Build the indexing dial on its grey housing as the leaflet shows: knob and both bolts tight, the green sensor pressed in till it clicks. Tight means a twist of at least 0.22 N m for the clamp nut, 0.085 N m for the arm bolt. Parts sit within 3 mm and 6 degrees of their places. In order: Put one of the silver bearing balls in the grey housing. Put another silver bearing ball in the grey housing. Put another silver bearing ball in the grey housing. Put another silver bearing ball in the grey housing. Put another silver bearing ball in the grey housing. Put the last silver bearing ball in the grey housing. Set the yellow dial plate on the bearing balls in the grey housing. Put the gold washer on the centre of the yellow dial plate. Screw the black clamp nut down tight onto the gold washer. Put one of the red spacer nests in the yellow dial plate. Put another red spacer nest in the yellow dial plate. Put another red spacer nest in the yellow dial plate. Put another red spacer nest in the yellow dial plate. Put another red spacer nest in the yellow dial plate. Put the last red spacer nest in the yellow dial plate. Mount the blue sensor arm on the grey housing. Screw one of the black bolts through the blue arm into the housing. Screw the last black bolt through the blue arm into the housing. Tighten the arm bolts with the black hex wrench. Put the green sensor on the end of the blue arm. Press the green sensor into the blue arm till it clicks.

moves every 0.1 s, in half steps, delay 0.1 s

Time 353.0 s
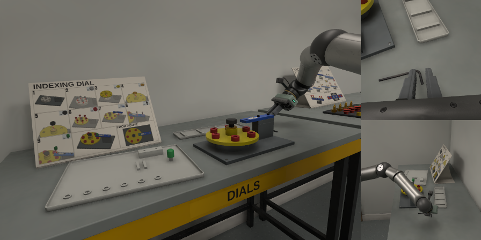C513 R601553476423563486482500598016e616492402

R504496501498478513500
R502500499498490509500
hold
R498500501500500500500
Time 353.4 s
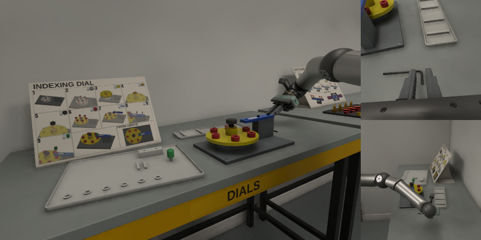C513 R601553475421557477471500596016e623500404

hold
R500502500
R496512499
R491522496
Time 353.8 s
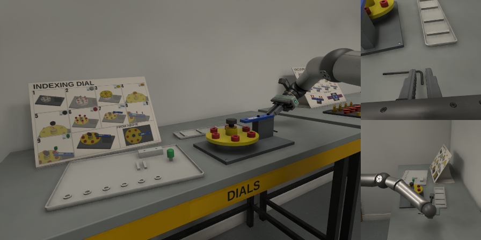C513 R601554475422558477471500596016e623500404

R484532496
R484536496
R489532497
R496524499
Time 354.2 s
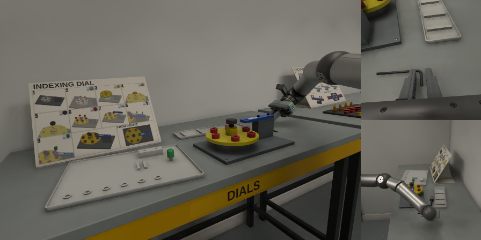C513 R598560475422557477471500596016e621502405

R500512500
R500504500
hold
R500500500500500500484
hold
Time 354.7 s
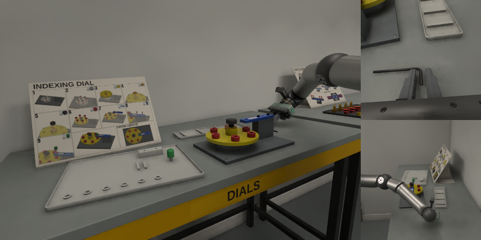C513 R598563475422558477472500596016e620503405

hold
hold
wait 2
R500488500501500498500
R498478501502500491500e480480495
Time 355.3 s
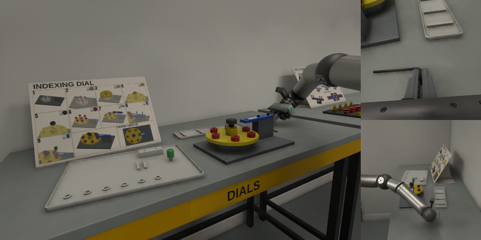C513 R598563475422558477472500596004e620503405

R498482499505500480500
R495490497508498471500
R496492499512498461500
R496494499512500457500
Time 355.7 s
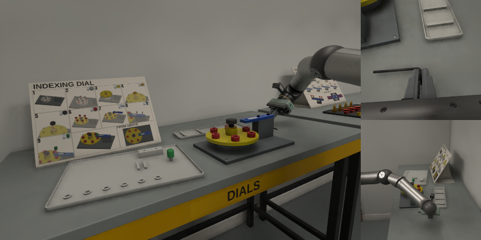C513 R597559474430568479471500596004e613496403

R496494499512500457500
R498492499510500457500
R496494499511500459500e425480472
R496496499513500459500
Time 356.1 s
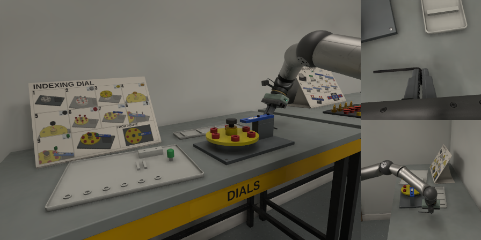C513 R597558474455588487471500596004e598487397

R493498498512500457500
R495498497510500457500
R494498500510500457500
R494500500512500457500
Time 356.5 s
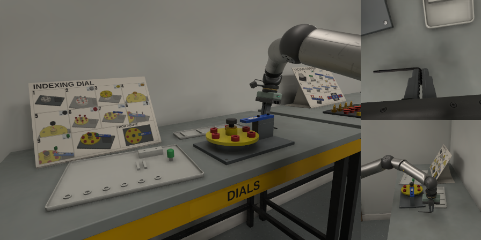C513 R596557474489599497471500596004e579485388

R493500498512500457500
R493500498510500457500e434532465
R493500498511500459500
R493502498513500459500
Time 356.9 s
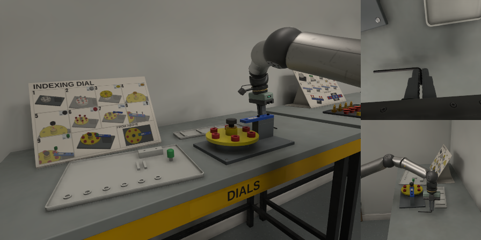C513 R594557474521598506471500596004e565490380

R495502497512500457500
R494504500510500457500
R494506500510500457500e457566473
R493506498513500459500
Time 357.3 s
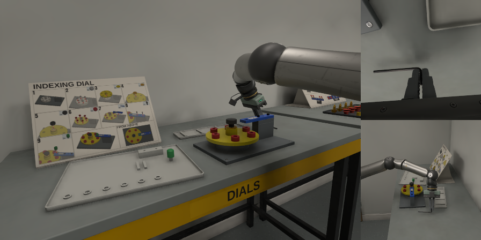C513 R593557473547587514471500596004e556498375

R493506498510500464500
R496504499509500472500
R498512499506500484500
R495520497502500493500
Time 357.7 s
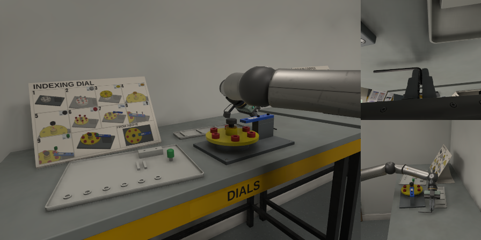C513 R592558473568571521471500596004e550511370

R491520496e496520495
R486514496500500500512e495516497
R489508497
hold
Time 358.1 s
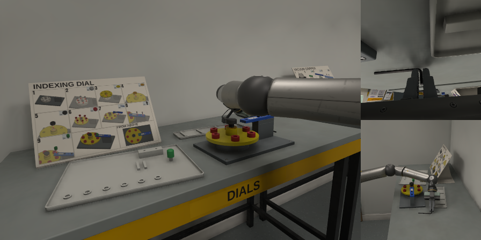C513 R590562472570568521471500596017e548515369

hold
R499496498
R500482500
R500468500
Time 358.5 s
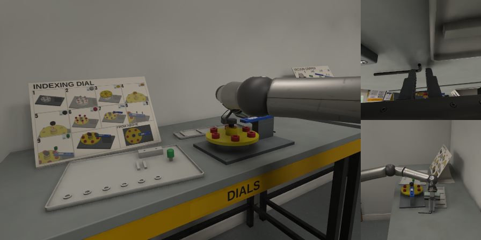C513 R589562472570568521471500596016e548515369

R500460500
R500462500
R500476500
hold
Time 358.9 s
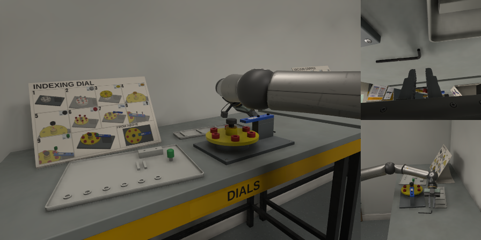C513 R589553472570568522471500596016e549510369

hold
R501500498497510505500
R502502493496522509500
R507502490497536518500e541490542
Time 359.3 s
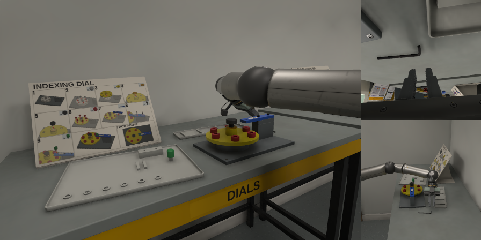C513 R589553471569570517476500597016e551509372

R506502486499548525500e554488555
R509502487501558531500
R508502485504562534500
R506502486508564533500
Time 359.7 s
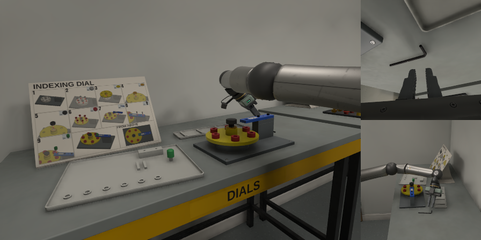C513 R591554469559581496508499600016e560506381

R505500488511564532500
R505500490515564531500e527472513
R506500492519564530500e511474501
R505500494522564527500
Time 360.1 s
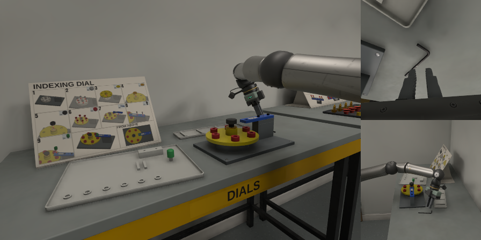C513 R592554466527594481559499581016e570499387

R505498496523562522500
R506498498524558518500
R506498500525554514500
R506498498519540509500e477486478
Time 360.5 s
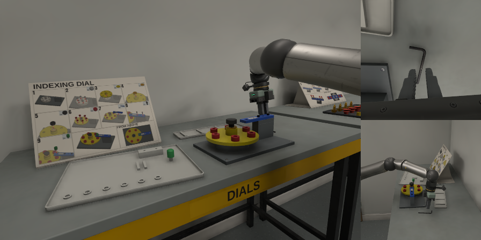C513 R593554466506599489586500550016e568493384

R506498500514526504500
R504500501507514502500
hold
hold
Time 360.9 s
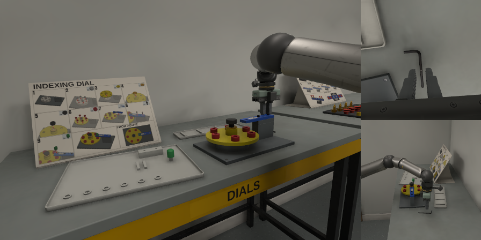C513 R595553465500600500596500529016e565490380

hold
R498512501
R498526501
R498538501
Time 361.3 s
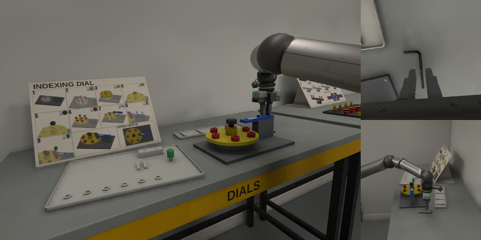C513 R594556466500600500596500530016e564491381

R500544500
R501538502
R500528500e496518501
R500514500e496514499
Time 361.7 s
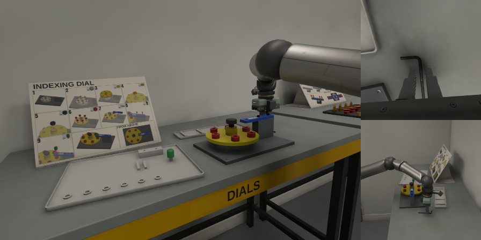C513 R594564466500600500596500530016e564495381

R500504500
hold
R500502500500500500484
R500500500
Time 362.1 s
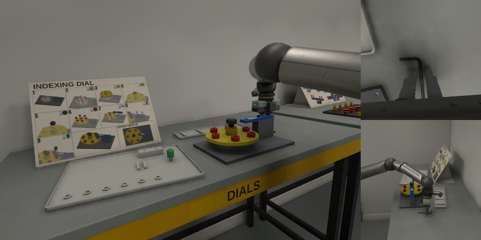C513 R594565466500600500596500530014e564496381

hold
hold
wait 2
R500486500
R496472499
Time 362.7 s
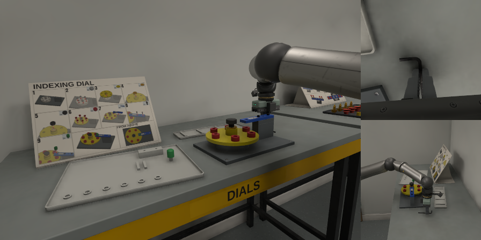C513 R594564466500600500596500530005e564495381

R481466499500510500500
R460466497500522500500
R430470495500538500500e474500476
R404478493500552500500
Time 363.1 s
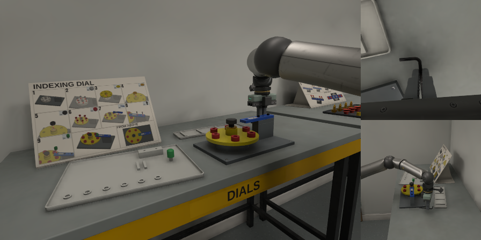C513 R585556465500600500599500513005e561493378

R391488492500560500500
R390490493500562500500
R387494491500562500500e476516482
R387498491501562502500e477524486
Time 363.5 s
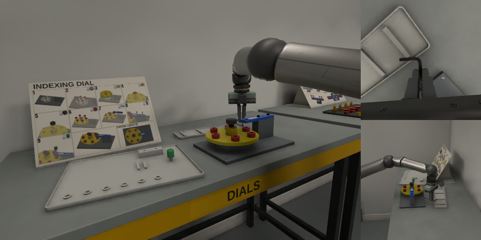C513 R564554463501600500596499473005e556494374

R389502491501562502500
R390504493501562502500
R388508493501562502500
R390510493501562502500
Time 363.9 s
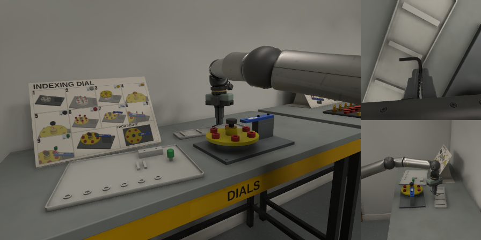C513 R536555461500600500570500428005e553500372

R400512494500556500500
R413512494501548502500
R437510498501536502500
R458508500501526502500
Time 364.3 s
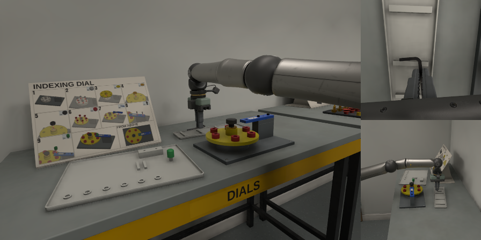C513 R518557459500600500542500409005e556503376

R480510502
R494514500
R501516502
R502516501500500500511
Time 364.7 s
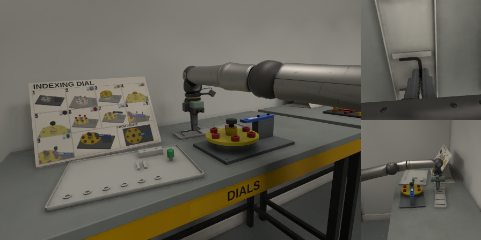C513 R514560459499600500535500406005e559507380

R502510501
hold
hold
hold
hold
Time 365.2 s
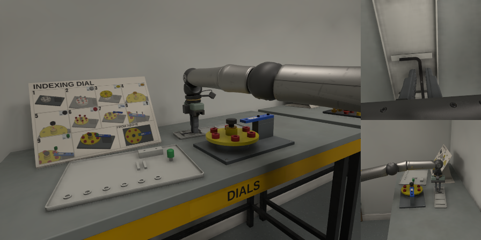C513 R515562459500600500534500406016e559507380

R500486500
R500472500
R500468500498500507500
R500472500494500516500
